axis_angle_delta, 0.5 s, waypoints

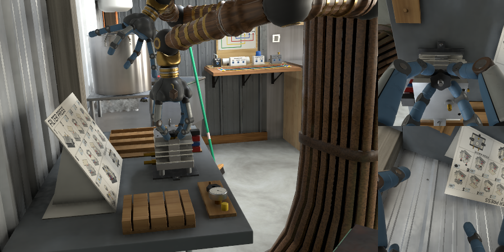R 701 -305 368, 64 -6 -77, 54 75 39, 150, tips 0 -85 179, 146 0 157, 0 85 179, -146 0 157. L 642 -6 144, 0 1 -100, 90 43 0, 39, tips 0 29 177, 28 -2 178, -2 -30 177, -29 5 177. Base. Camera 1141 1104 484, -43 -86 -25, -89 46 -4

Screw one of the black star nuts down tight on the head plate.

right position: 0.0 0.0 0.0; gripper: 15.0; thumb: 0.0 0.0 0.0; index: 0.0 0.0 0.0; middle: 0.0 0.0 0.0; ring: -0.1 0.0 0.0
left position: 0.1 0.0 1.2; gripper: 5.6; thumb: 0.0 0.7 0.2; index: 0.8 0.2 0.2; middle: 0.2 -0.9 0.1; ring: -1.3 -0.6 0.3
base: 0.1 0.0 0.0
